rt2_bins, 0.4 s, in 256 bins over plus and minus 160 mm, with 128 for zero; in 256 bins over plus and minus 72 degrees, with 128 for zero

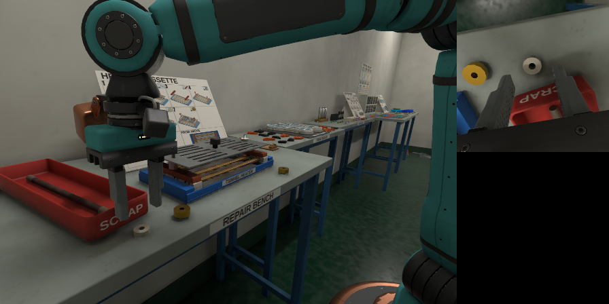R 203 666 50, 0 0 -100, -46 89 0, 44. Camera -136 673 217, 89 -39 -25, -40 -92 3

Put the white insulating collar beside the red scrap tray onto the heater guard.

0 127 128 123 128 128 128 154
